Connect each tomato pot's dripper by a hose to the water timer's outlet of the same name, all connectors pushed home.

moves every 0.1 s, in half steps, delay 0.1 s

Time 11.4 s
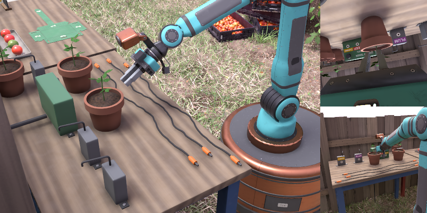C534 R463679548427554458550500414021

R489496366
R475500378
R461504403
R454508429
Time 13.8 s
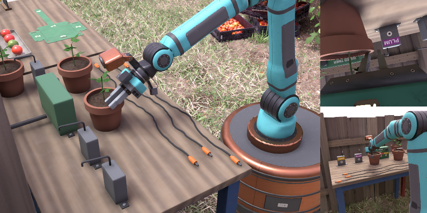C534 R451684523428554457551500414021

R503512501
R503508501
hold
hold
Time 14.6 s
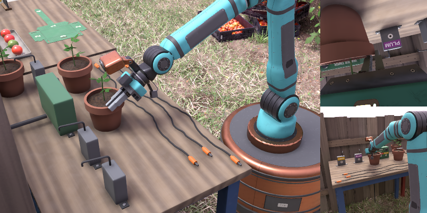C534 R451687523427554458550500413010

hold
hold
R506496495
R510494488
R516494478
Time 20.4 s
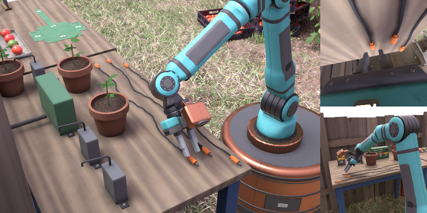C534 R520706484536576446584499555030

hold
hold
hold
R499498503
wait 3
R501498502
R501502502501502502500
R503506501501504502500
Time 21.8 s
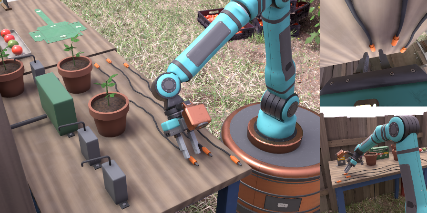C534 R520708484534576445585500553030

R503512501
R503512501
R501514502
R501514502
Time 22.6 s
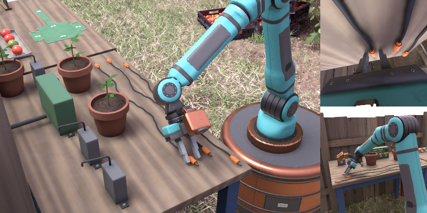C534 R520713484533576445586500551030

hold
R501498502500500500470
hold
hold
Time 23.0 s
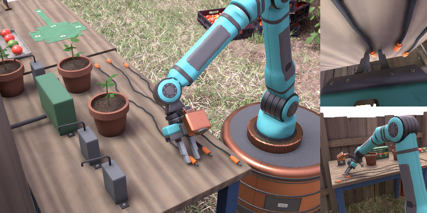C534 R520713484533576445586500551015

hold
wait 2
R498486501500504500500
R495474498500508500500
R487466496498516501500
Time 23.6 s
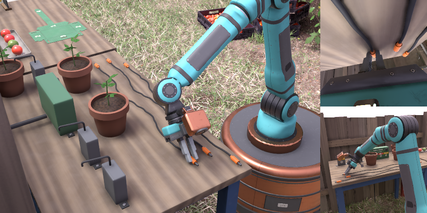C534 R520713484533576445586500551013

R481464494498524501500
R470470491498532501500
R463474490500538500500
R457478486500544500500
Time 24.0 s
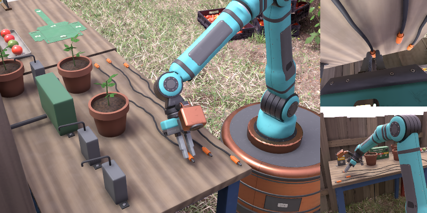C534 R518708483527576441591500542013

R454480486500548500500
R452482486499552503500
R452484486499552503500
R452486486499554503500
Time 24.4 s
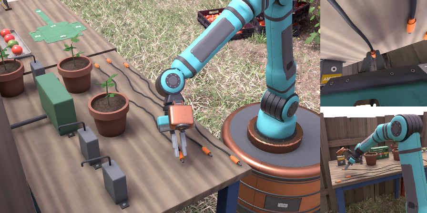C534 R510705480510576436599499515013

R452486486498552501500
R452486486498552501500
R453484488498552501500
R454484490499552503500
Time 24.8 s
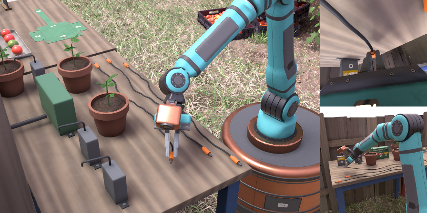C534 R502703478492576435599499487013

R455482492501554502500
R454482494501552502500
R456482494498552501500
R454482494498552501500
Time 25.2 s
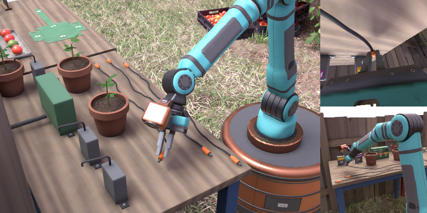C534 R495701477474576441592500460013

R455482496499552503500
R453480497501554502500
R455480496501552502500
R454482494498550501500
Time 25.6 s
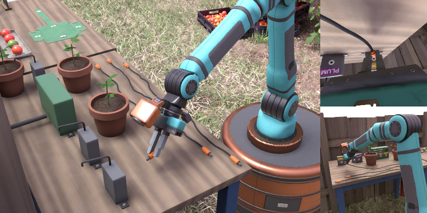C534 R488699476460576448579500439013

R454482494498546501500
R458486493498540501500
R460490489501534502500
R468496487501524502500
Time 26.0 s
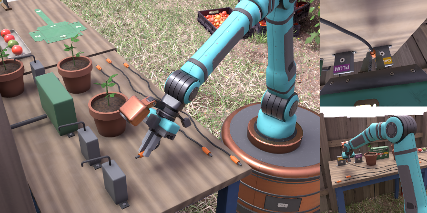C534 R481697475448576461559500420013

R474498484501516502500
R484500490
hold
R497496499
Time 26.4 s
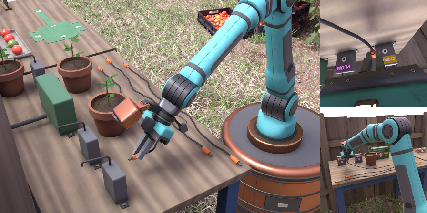C534 R477697472444576466552501415013

hold
hold
hold
R503504492
R506512481
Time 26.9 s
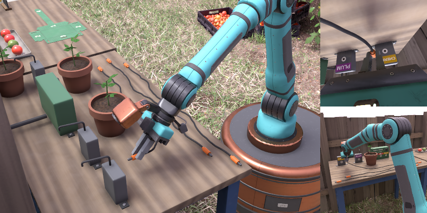C534 R476697472444576466552501414013

R508520467499502498500
R505526457
R500528453
R493528452
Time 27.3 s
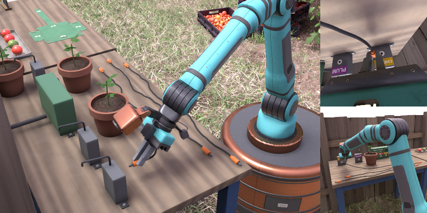C534 R477700467444576467551500414013

R489520458
R486514464
R485506476
R485500483
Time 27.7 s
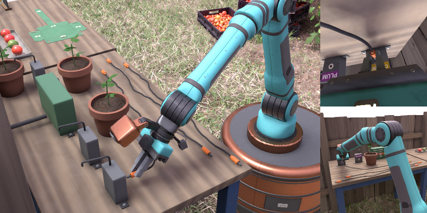C534 R475704460444576467551500414013

R486498490
R485498492
R486498494
R486496494
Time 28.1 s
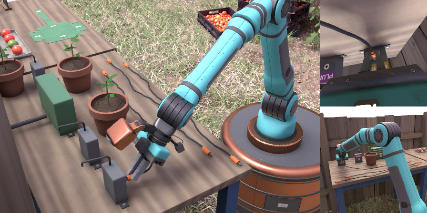C534 R473704458444576467551500414013

R486496494
R486498494
R488498495
R491498496
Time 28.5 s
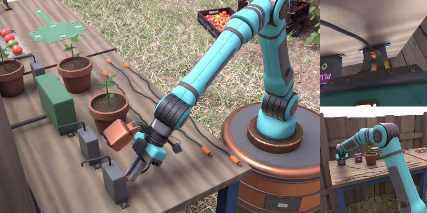C534 R471704457445576467551500414013

hold
hold
R491498496
R488498495497498504500
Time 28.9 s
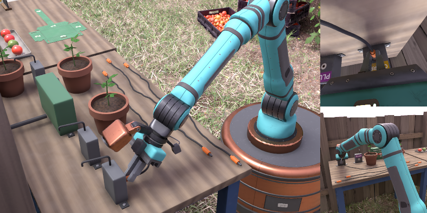C534 R471704457444576467551500414013

R485498492
R482500491
R479500491497500504500
R477500490497500506500
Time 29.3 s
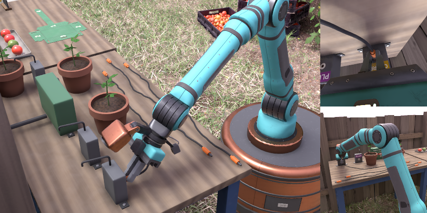C534 R470704456445576467551500414013

R476500488
R476500488
hold
hold
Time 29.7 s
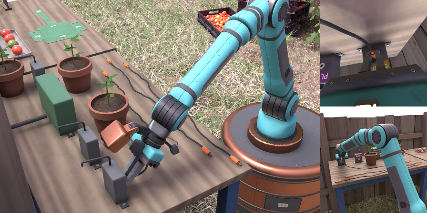C534 R469704456444576467551500414013

hold
R489498497497498504500
R496498500498498501500
R499496503500500500500
R505496504501500497500
R505496506
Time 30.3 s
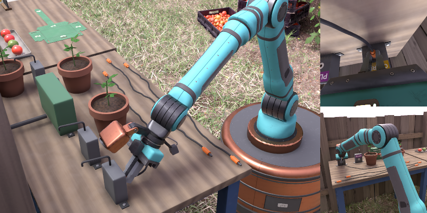C534 R469704456444576467551500414013

hold
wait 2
R502496504500500500500
hold
hold
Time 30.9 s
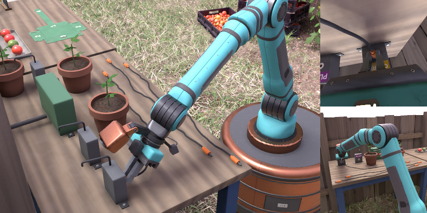C534 R469704456445576467552500414013

hold
R504496503500500500517
hold
hold
hold
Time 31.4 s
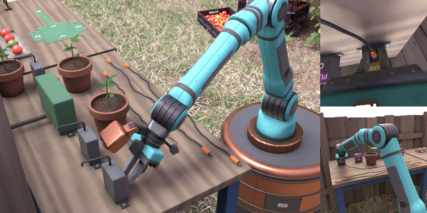C534 R469704456445576467552500414025

R503492505
R508480516502504499500
R516466530501508497500
R525454552501512497500
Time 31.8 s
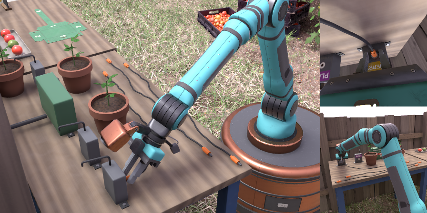C534 R470703457445577468551500414030

R530450575501518497500
R533448602502522499500
R535448624501528497500
R533452636501530497500
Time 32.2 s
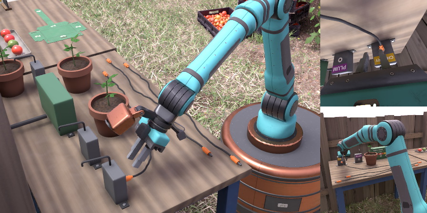C534 R474696468443577473543500410030

R530458644501532497500
R525466647503534496500
R519470650503536496500
R513474651503536496500
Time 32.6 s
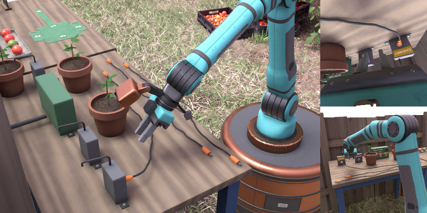C534 R478690487440578482529500404030

R509478651501536497500
R504482651501536497500
R498486652501538497500
R494488652503538496500
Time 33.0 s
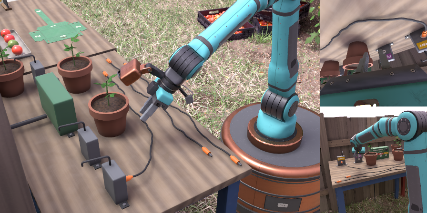C534 R480687513439579495508499400030

R486492651502540495500
R481494650500540496500
R477498650500540496500
R471502648501540497500
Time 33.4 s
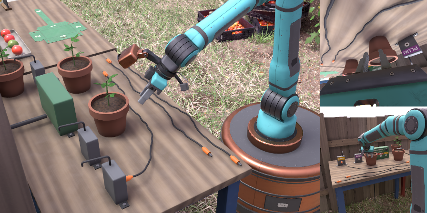C534 R478685533441581506490499401030

R466504646501540497500
R462506644501540497500
R457510642500540496500
R453512639500540496500
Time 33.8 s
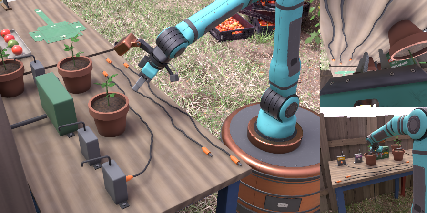C534 R472686558446582519467499406030

R448514638500540496500
R442518636501540497500
R439520633499538498500
R435524631499538498500
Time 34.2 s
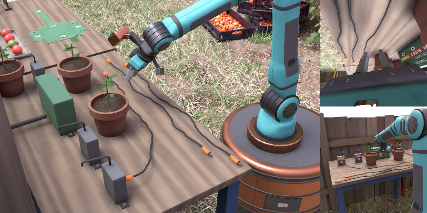C534 R465688577452583527450500414030

R431526628499538498500
R430528625499538498500
R426532622499536498500
R425534620499536498500
